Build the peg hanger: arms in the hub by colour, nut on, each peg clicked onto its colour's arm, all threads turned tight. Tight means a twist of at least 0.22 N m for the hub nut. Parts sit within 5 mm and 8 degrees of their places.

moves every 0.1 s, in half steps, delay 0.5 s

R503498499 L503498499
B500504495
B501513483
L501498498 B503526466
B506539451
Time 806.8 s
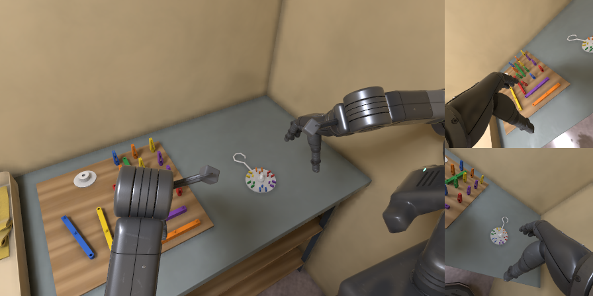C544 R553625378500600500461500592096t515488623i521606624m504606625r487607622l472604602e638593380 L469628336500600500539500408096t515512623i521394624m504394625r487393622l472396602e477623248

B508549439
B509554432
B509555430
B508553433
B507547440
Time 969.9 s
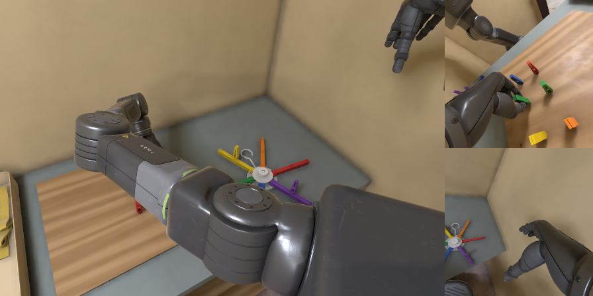C544 R586561384500600499533501594096t515488623i521606624m504606625r487607622l472604602e644535321 L449672396500600500448500585001t515466624i516444625m506456571r490459563l479461556e446594350

L674496503497510501500e551508555
L668498500497508501500m500500497l500499498e560510560
L657500501500506500500m500499498r499499499e561512553
L624508499501506498500
L585522498
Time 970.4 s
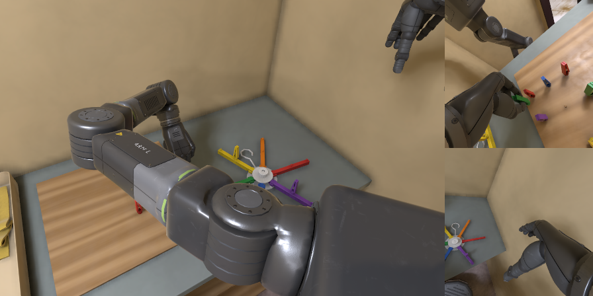C544 R586561384500600499533501594096t515488623i521606624m504606625r487607622l472604602e644535321 L474662396499600500452500588001t515466624i516444625m506456567r490460559l479460553e445591350

L547534498t502489497m500500499r500499499l500499500
L521534499
L505524498500500500500
hold
L502502496
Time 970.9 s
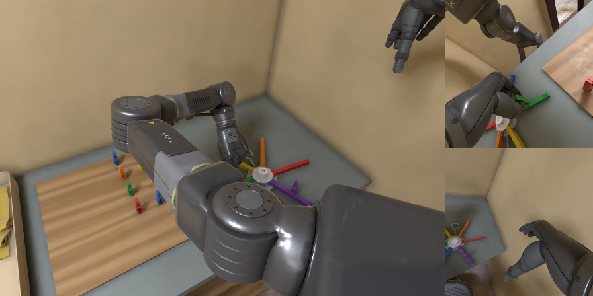C544 R586561384500600499533501594096t515488623i521606624m504606625r487607622l472604602e644535321 L510663397499600499458500591001t515466624i516444625m506455563r490458557l478459551e459593363

hold
hold
hold
L500500500
L500504500499500502500
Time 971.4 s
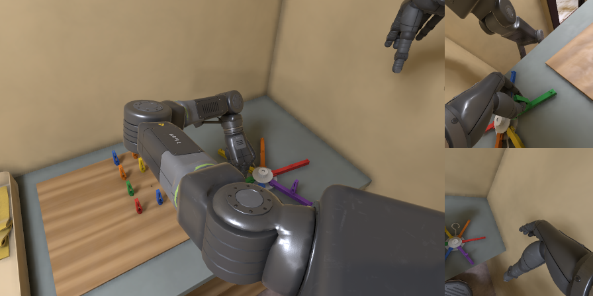C544 R586561384500600499533501594096t515488623i521606624m504606625r487607622l472604602e643535321 L514670397499600499458501591001t515466624i516444625m506455563r490457556l478458551e464597365

L501508498
L502510496
L501510498
L501508498502500501500
L499508497
L499510497
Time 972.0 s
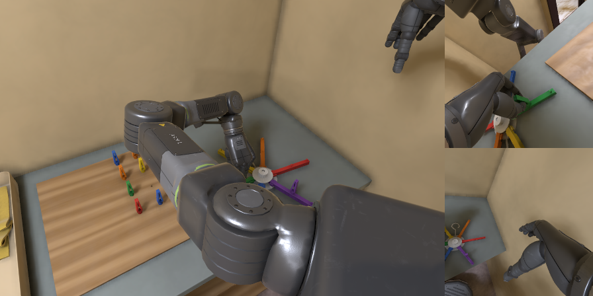C544 R586561384500600499533501594096t515488623i521606624m504606625r487607622l472604602e644535321 L514671397498600498458501591001t515466624i516444625m506455563r490457556l478458551e464597365

L499510497
hold
hold
L497508496
hold
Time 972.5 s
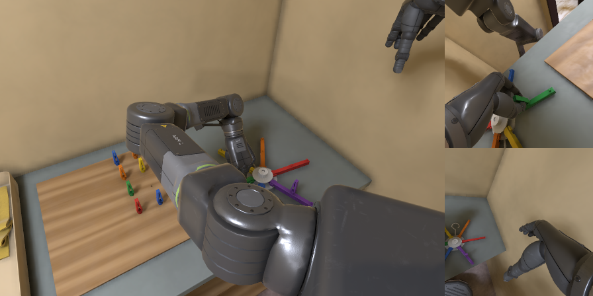C544 R586561384500600499533501594096t515488623i521606624m504606625r487607622l472604602e644535321 L514673397498600499458500591001t515466624i516444625m506455563r490457556l478458551e465598366

hold
Lt502484494i502515494
L496508494t503482494i503517494
L496510494
L495514496i503517493
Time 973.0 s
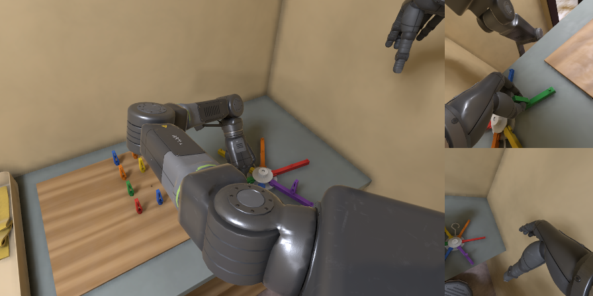C544 R586561384500600499533501594096t515488623i521606624m504606625r487607622l472604602e643535321 L514673397498600499458500591001t515466624i516444625m506455563r490457556l478458551e465599366

L495518496
L495520496
L497518496t503483494
hold
hold
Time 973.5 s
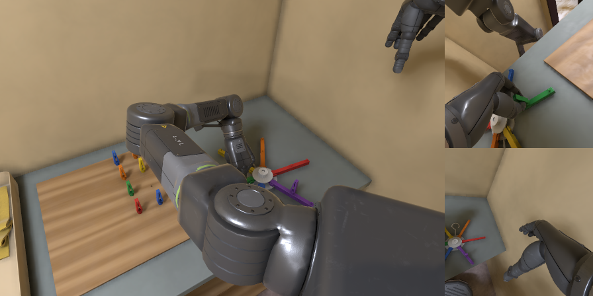C544 R586561384500600499533501594096t515488623i521606624m504606625r487607622l472604602e643535321 L514673397498600499458500591000t515465624i517444626m506455563r490457556l478458551e465599365

hold
L499514497t503482493i503518493
L499516497
L497520496
L497520496
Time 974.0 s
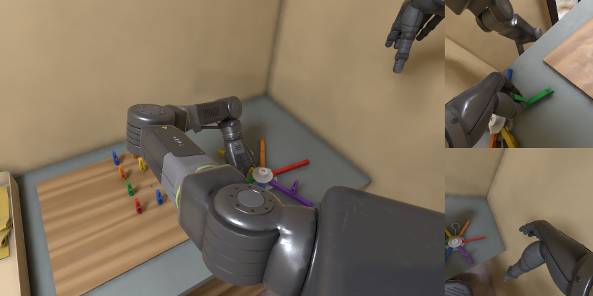C544 R586561384500600499533501594096t515488623i521606624m504606625r487607622l472604602e643535321 L513675397498600499458500591000t515465624i516444625m506455563r490457556l478458551e465599365

L499518497
hold
hold
L499516497t503483494i504521491
L499518497
L498522499t502482493i504522490
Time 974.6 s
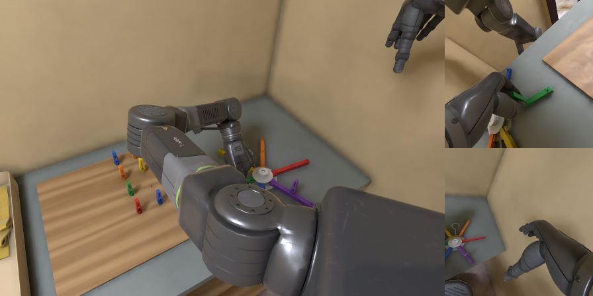C544 R586561384500600499533501594096t515488623i521606624m504606625r487607622l472604602e643535321 L513676397498600499458500591000t515463623i516444625m506455563r490457556l478458551e465600365

L498522499t502483494
hold
hold
hold
L496520498t501481492i503523489
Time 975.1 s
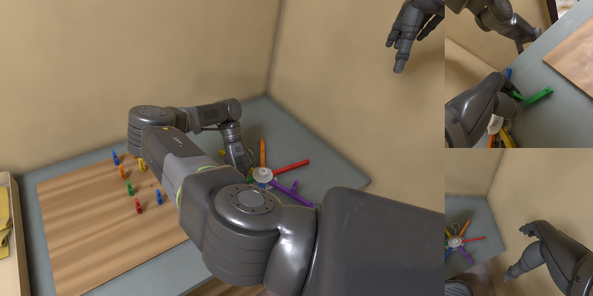C544 R586561384500600499533501594096t515488623i521606624m504606625r487607622l472604602e643535321 L513676397498600499458500591000t516462623i516444625m506455563r490457556l478458551e465600365

L496524500t501480492i503524489
L496526500t502480492
L498524499
L496524498
hold
hold
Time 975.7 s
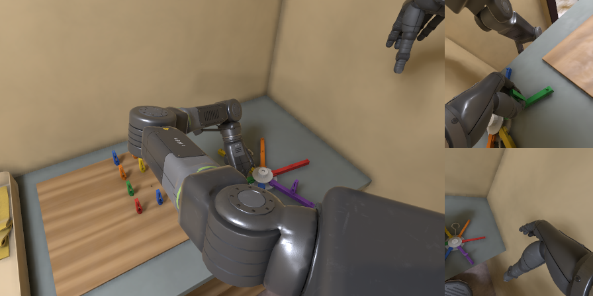C544 R586561383500600499533501594096t515488623i521606624m504606625r487607622l472604602e643535321 L514677397498600499458500591000t516462622i517445625m506455563r490457556l478458551e465601365

L496526498t503477490i504525487
L496528498t503476490i504527486
L495532497t503475489
L495534497
hold
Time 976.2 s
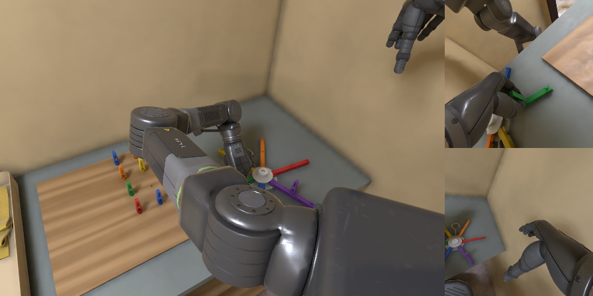C544 R586561383500600499533500594096t515488623i521606624m504606625r487607622l472604602e643535321 L513678397498600499458500591000t516462623i517445625m506455563r490457556l478458551e466601366

hold
hold
L496524498
L496514498
L498506499e501494503
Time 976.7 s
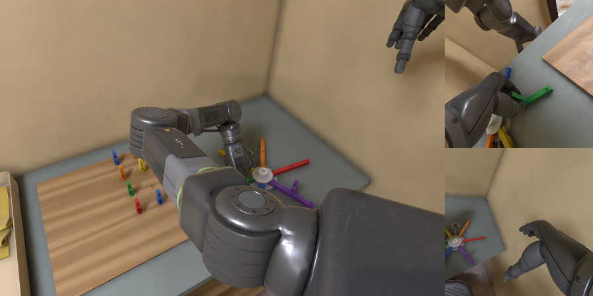C544 R586561383500600499533500594096t515488623i521606624m504606625r487607622l472604602e643535321 L513678397499600499458500591000t515462623i517446625m506455562r490457556l478458551e466601366

L500498500499502502500
L499496502500508500500
L498496504500510500500t502481492i503521490
L498498504502508501500t501493498i501507497
L500498500502506501500t500501500i499500500
L501496498t500501500i499499500
L501492498t500502500i500499500
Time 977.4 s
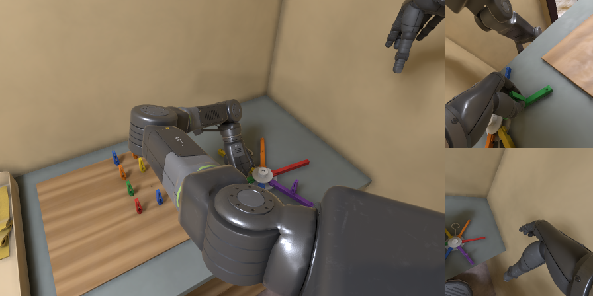C544 R586561384500600499533501594096t515488623i521606624m504606625r487607622l472604602e643535321 L513677397498600498458501591000t515462623i517446625m506455562r490457556l478458551e466600366

L501474498t500502500i500498500
L501452498
L499424497500498500500t500508500i499491499m500500502r500502502l500501501
L491410500500494500500t501512501i499487499m500501507r500503504l501502505
L470418508501482498500t500510501m500500506r500502506l500501503
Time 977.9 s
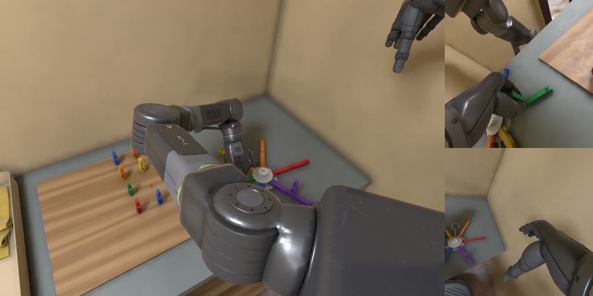C544 R586561384500600499533501594096t515488623i521606624m504606625r487607622l472604602e644535321 L513677398498600499464500593000t515464623i517444625m506455562r490457556l478458551e467600367

L443440517502466496500t500504501i499495501m500502505l501502505
L407470529503446493500m500500505r500500503l500501504e438476453
L380488538506428492500i500502500m500500505r500500502
L360498544508416493500m500500502r500500502
L354498546510412494500i500501500m500500502r500500502l501500502
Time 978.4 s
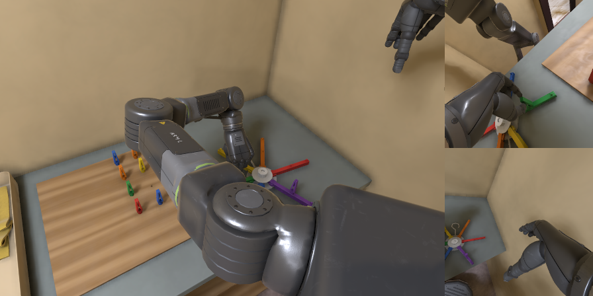C544 R586561384500600499533501594096t515488623i521606624m504606625r487607622l472604602e644535321 L512665398498600499463500593011t515472624i516435625m506456565r490459558l478459552e464595365

L349498548512410494500r500500502
L352496547511412496500r500500502
L352498547512410499500
L355498548513412500500
L358498548513414502500
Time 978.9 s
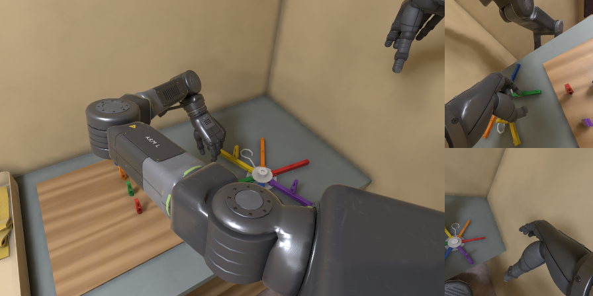C544 R586561384500600499533501595096t515488623i521606624m504606625r487607622l472604602e644535321 L490658406503600502425500566017t515476625i515430625m506456573r490460564l478461558e450591354

L368498544512420503500e493496492
L395508534509434504500
L424518526507450503500
L457532515505470504500
L483536507
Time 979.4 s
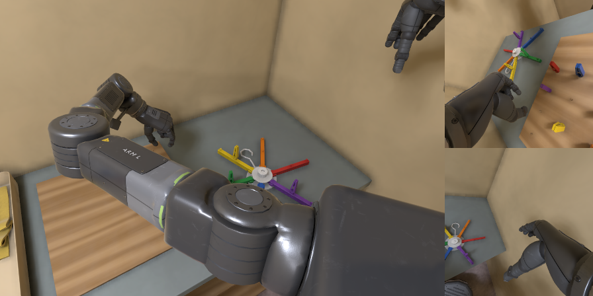C544 R586561384500600499533501594096t515488623i521606624m504606625r487607622l472604602e644535321 L453658419500599513400500497017t515476625i515430626m506457574r490460566l479461560e440590343

L499528502
L503514499500500500500
hold
hold
hold
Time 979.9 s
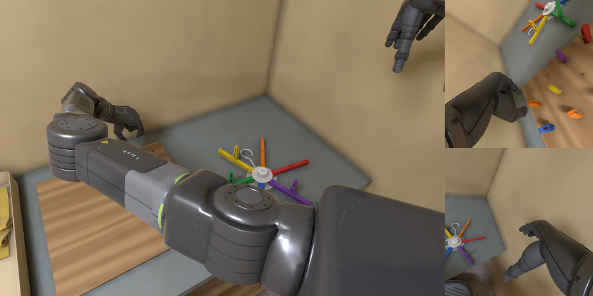C544 R586561384500600499533501594096t515488623i521606624m504606625r487607622l472604602e644535321 L428661427491598517414501449017t515476625i515430626m506457574r490460566l479461560e440591342

hold
hold
L504496497
hold
hold
L504496497
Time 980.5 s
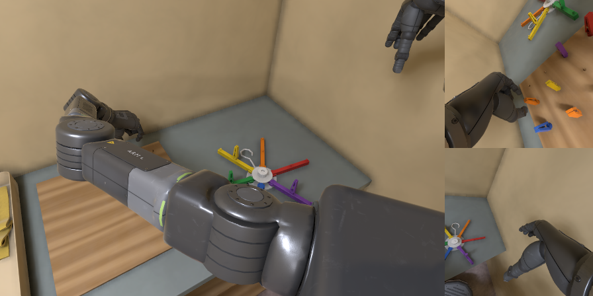C544 R586561384500600499533501594096t515488623i521606624m504606625r487607622l472604602e644535321 L428665427490598517415500448017t515476625i515430626m506457574r490460566l479461560e441593344

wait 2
L504500497
L505506498
L505520498
L503532499t500497500i500504500
L501536498t500495500i500506500
L504532497t500495500i500506500
L502518496t500495500i500506500
Lt500495500i500506500
Lt500496500i501506500e503512499
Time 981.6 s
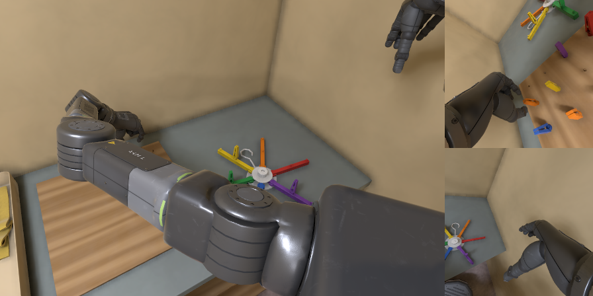C544 R586561384500600499533501594096t515488623i521606624m504606625r487607622l472604602e644535321 L429667428490598517415500448017t515476625i515430626m506457574r490460566l479461560e442594344

Lt500495500i501506500
Lt500495500i501506500
Lt500498499i500503499
Lt501494498i501508497m500500499r500500499l500500499
Lt501490496i502511495m500500497r500500497l500500497
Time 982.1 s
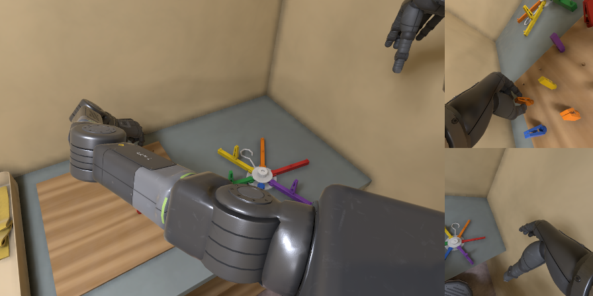C544 R586561384500600499533501594096t515488623i521606624m504606625r487607622l472604602e644535321 L429674428490598517415500448006t515469625i515438626m506457574r490460566l479461560e445598347

Lt501488496i502511496l501500497
L504492497t501487496i502512496m500500497r500500497
L504484497m500500497r500500497l501499497
L508462497500498500500m500500497
L517438497500496500500m500500497r500500497l500500498
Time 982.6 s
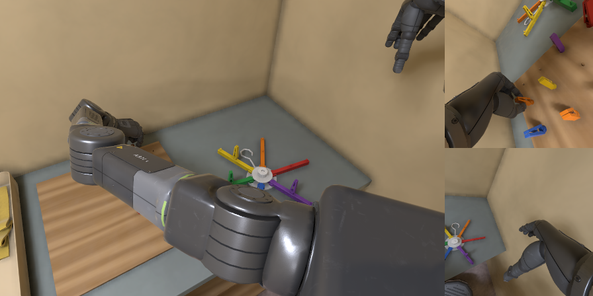C544 R586561384500600499533501594096t515488623i521606624m504606625r487607622l472604602e644535321 L429674428490598517415500448002t515467625i516443626m506457574r490460566l479461560e444599346

L542428500500490500500m500500497r500500497l500500498
L576438503501482498500
L612458507501474498500m500500497r500499498l500499498
L634480511501468498500
L647492512501466498500
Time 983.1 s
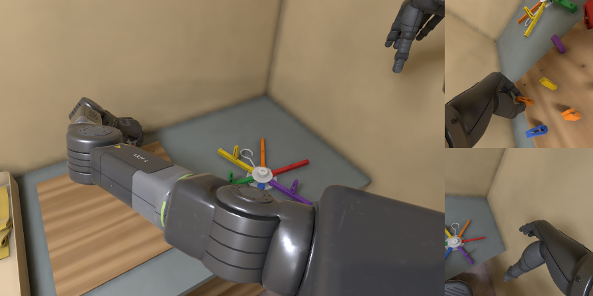C544 R586561384500600499533501594096t515488623i521606624m504606625r487607622l472604602e644535321 L429671428490598516415500447001t515466624i516443626m507456569r490460561l479460555e443597345

L645496511499466497500m500499498r500499499l500499499
L642496510499466497500
L639498511501466498500
L639498511501466498500t502488497r499499499e529512547
L643498511501464498500
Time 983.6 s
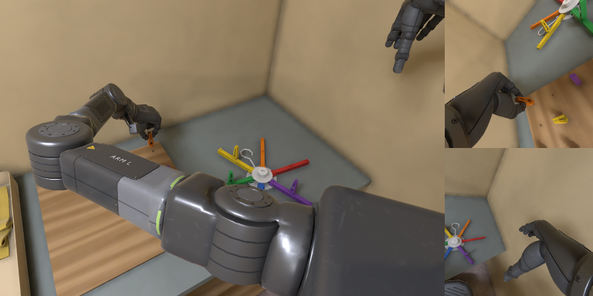C544 R586561384500600499533501594096t515488623i521606624m504606625r487607622l472604602e644535321 L448660429487598515425500434001t515466624i516443626m507456565r490460558l479459552e436588335

L653496513501462498500
L662496513501460498500
L666496515502458496500
L664496514502458496500e610536590
L656498512503460499500e623528585
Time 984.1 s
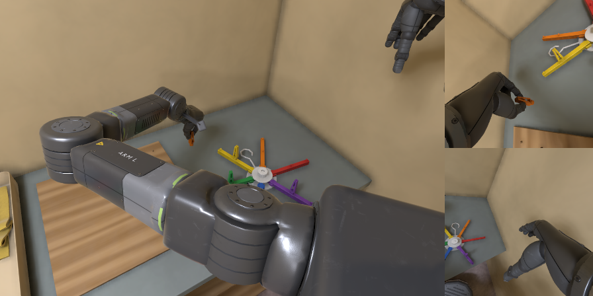C544 R586561384500600499533501594096t515488623i521606624m504606625r487607622l472604602e644535321 L478660432485598511443501418002t515466624i517443626m507455563r490459557l478458552e440590341

L638502508503466499500
L606512506500474500500
L567524503500484500500
L535534501500492500500
L512534497
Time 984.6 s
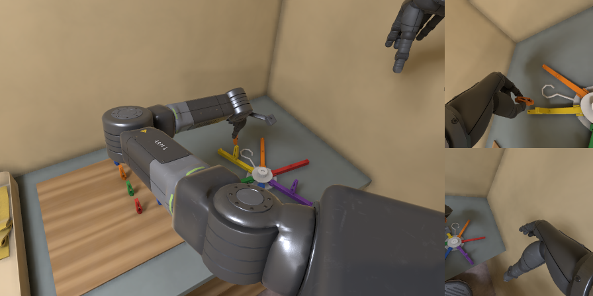C544 R586561384500600499533501594096t515488623i521606624m504606625r487607622l472604602e644535321 L520660435484599506475502403002t515466625i516443626m507455563r490458556l478458552e459598361

L501520498
hold
hold
hold
L499498497498500495500
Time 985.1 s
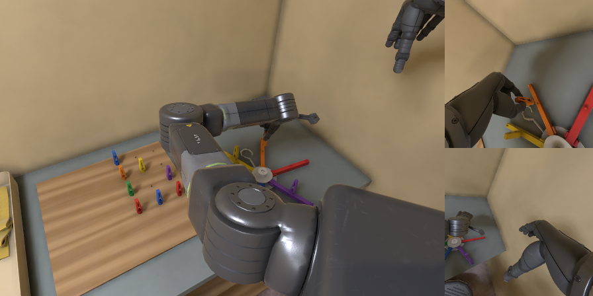C544 R586561384500600499533501595096t515488623i521606624m504606625r487607622l472604602e643534321 L543664437484599503494502400002t515466625i516443626m507455563r490458556l478458552e481604372

L496500498495500491500
L494506499494500488500
L496508500495500491500
L496512498
L501512498
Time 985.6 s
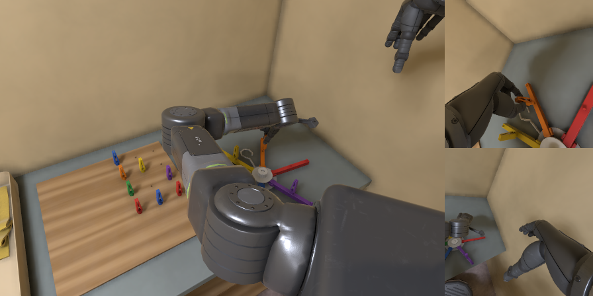C544 R586561384500600499533501594096t515488623i521606624m504606625r487607622l472604602e643534321 L543667437484599503494502400002t515466625i516443626m507455563r490458556l478458552e481605372

L502514496
L500518496
L498524495498500499500
L495528496
Lt503488496r500499499l500500499
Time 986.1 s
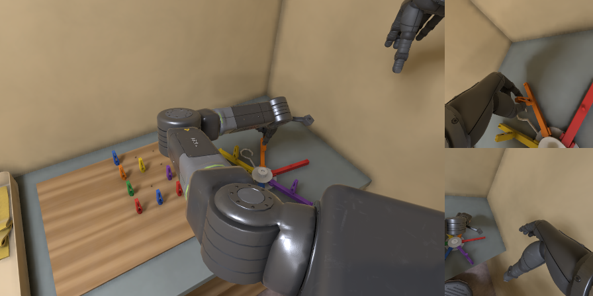C544 R586561384500600499533501594096t515488623i521606624m504606625r487607622l472604602e643535321 L542669438490600500494499400002t515466625i516443626m507455563r490458556l478458552e479606371

hold
hold
hold
L502518492t504484495i502515494
L500524491
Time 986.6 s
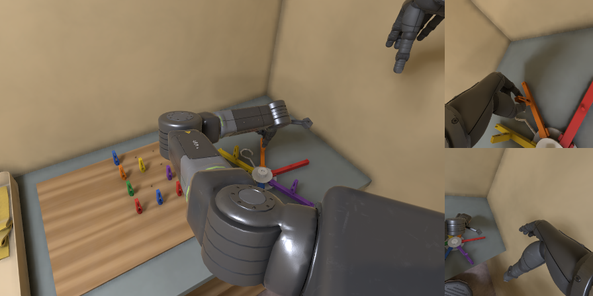C544 R586561384500600499533501594096t515488623i521606624m504606625r487607622l472604602e643535321 L542672438491600500494499400002t515466625i516443626m507455563r490458556l478458552e479607371

L500528491
L499526493
hold
Lt502484495i503516494
hold
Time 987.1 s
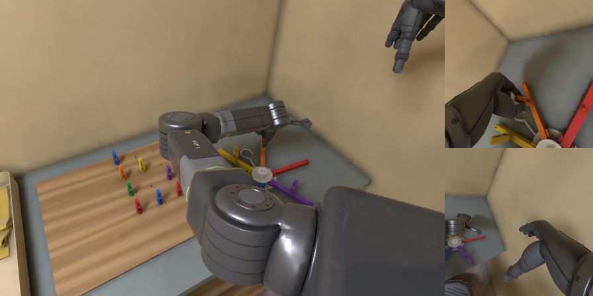C544 R586561384500600499533501594096t515488623i521606624m504606625r487607622l472604602e643535321 L542672438492600500494500400002t515466624i516443626m507455563r490457556l478458551e479607371

hold
L501518494
L503510495
L504504497e505492504
L504498497e503492504
L506498496499506502500
L509500495500510500500t501487496i501512496
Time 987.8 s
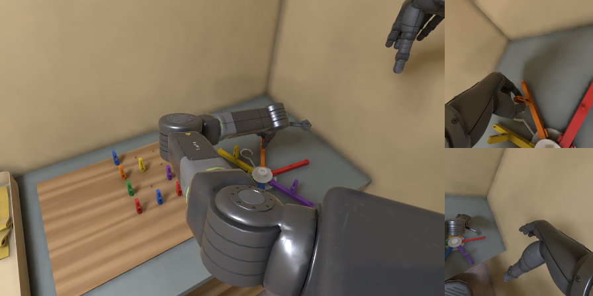C544 R586561383500600499533501595096t515488623i521606624m504606625r487607622l472604602e643535321 L542673438492600500494500400002t514466624i516443625m507455563r490457556l478458551e480608370

L509500495500508500500t500496499i500504499
L506500496500504500500t500501500i500499500
L504498495t500502500
L502494496t501499500i501501500
L498474495t501500500i500501500
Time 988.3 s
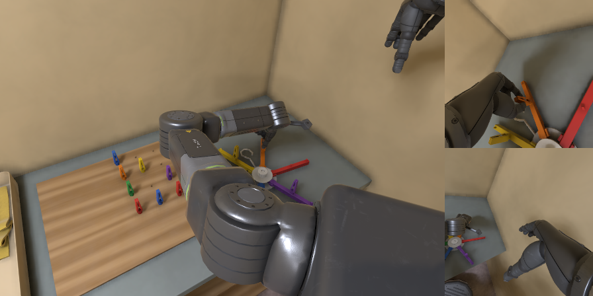C544 R586561384500600499533501594096t515488623i521606624m504606625r487607622l472604602e643535321 L542673438491600500492499400002t515466624i517444626m507455563r490457556l478458551e480607371

L492452494500496500500t501503500i500497500
L472436489500484500500t500510500i499489499m500500503r500501504l500501503
L445442481500468500500t500508500i499487499m500500505
L404460470501448498500t500505500i499491500m500503506r500502507l501502506
L376480463502434496500i499497500m500501506r500501504l501500504e433484468
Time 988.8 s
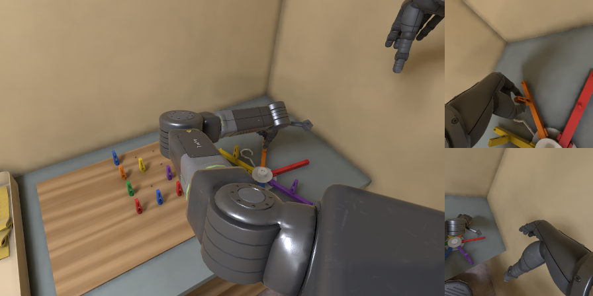C544 R586561384500600499533501594096t515488623i521606624m504606625r487607622l472604602e644534321 L543672438491600500490499401005t515468625i516442626m507455563r490457556l478458551e480607371

L352496456501422498500m500500506e427488459
L345498453501416498500i500501500m500500502r500500502l500500502e430486456
L340498450501414498500m500500502r500500502e434488453
L340498450501414498500m499500502r500500502e434484449
L342500449501414498500r500500502l500500501e442484450
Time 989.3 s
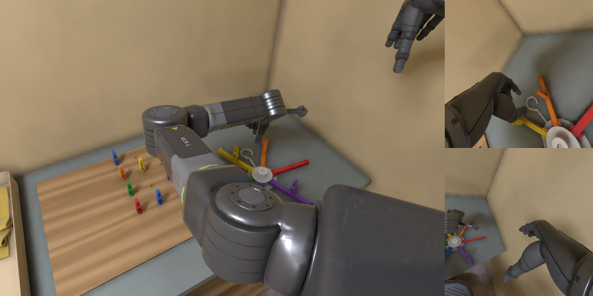C544 R586561384500600499533501594096t515488623i521606624m504606625r487607622l472604602e644534321 L530661434492600498514499401018t515476625i515429625m507457569r490459561l478460555e472603369

L342498449503414499500
L342498451503414499500
L340498450502414501500l501501501
L342498451502414501500
L344498450502414501500
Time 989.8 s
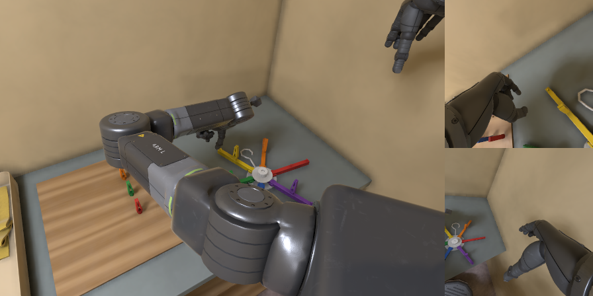C544 R586561384500600499533501594096t515488623i521606624m504606625r487607622l472604602e644535321 L493661423497600496574499433018t515477625i515430626m506457574r490459564l478460558e455599358

L348498452504418502500
L360496455504424502500
L386498461501438503500
L418502472502454501500
L455514483501474503500
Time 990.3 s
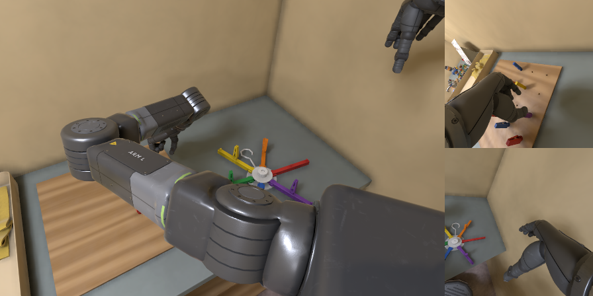C544 R586561384500600499533501594096t515488623i521606624m504606625r487607622l472604602e644534321 L454661411501600498600499499018t515477625i515430626m506457574r490460566l479461560e443595346

L477520492501486503500
L495516496
L501506498500500500500
hold
hold
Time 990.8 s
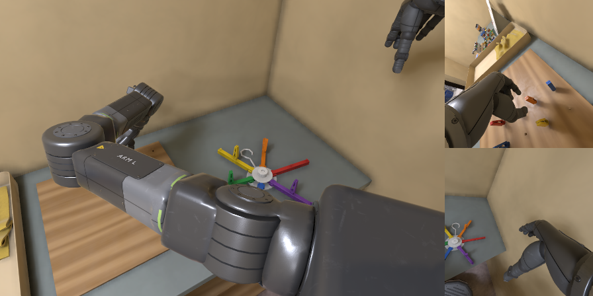C544 R586561384500600499533501594096t515488623i521606624m504606625r487607622l472604602e644534321 L426662403501600500587499550018t515477625i515430626m506457574r490460566l479461560e439592340

L501498498
hold
hold
hold
L503500499
L503506499
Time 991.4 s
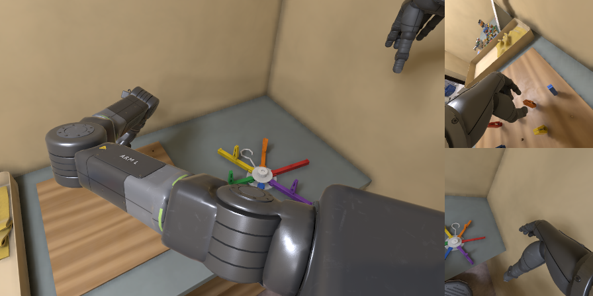C544 R586561384500600499533501594096t515488623i521606624m504606625r487607622l472604602e644534321 L424665402500600500585500552018t515477625i515430626m506457574r490460566l479461560e440593341

L503522499
L501534498t500496500i500503500
L501536498t500494500i500506500
L501530498e507506508
L502518496t500495500i500506500
Lt500495500i500506500
Li500506500
Lt500495500i501506500
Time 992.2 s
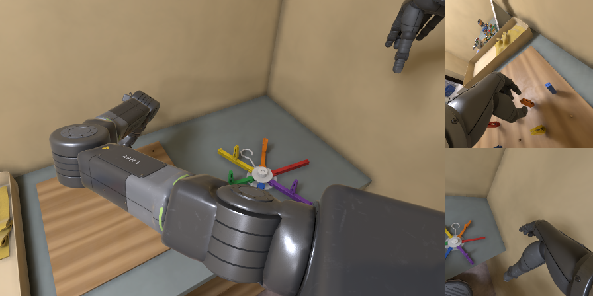C544 R586561384500600499533501594096t515488623i521606624m504606625r487607622l472604602e644534321 L424669403500600500585500552017t515476625i515430626m506457574r490460566l479461560e440595342

Lt500495500i501506500
Lt500499499i500503499
Lt500495498i500506498m500500499l500500499
Lt501490496i502510496m501500497r500500497l500500498
Lt501487496i502511496l501500497
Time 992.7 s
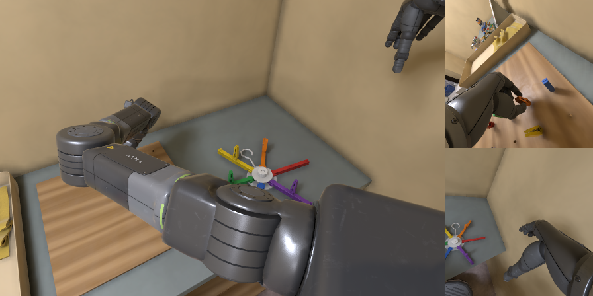C544 R586561384500600499533501594096t515488623i521606624m504606625r487607622l472604602e644534321 L424674403500600500585500552004t515468625i516440626m506457574r490460566l479461560e441596343

L503494499i502511496m500500497r500500497
L503486499m500500497r500500497l501499497
L504464500500502500500i502511496m500500497
L509434500500504500500m500500497r500500497l500500498
L529412509500514500500m500500497r500500497l500500498
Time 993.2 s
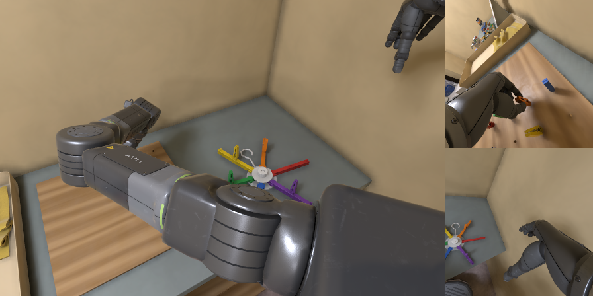C544 R586561384500600499533501594096t515488623i521606624m504606625r487607622l472604602e644534321 L424674403500600500585500552002t515466624i516443626m506457573r490460565l479461559e441596343

L559404521500530500500
L592420535500546500500t502488497i501511496m500500497r500499497l500499498
L621448549499562502500
L641474558499572502500m500500497l500499498
L650490562502578501500
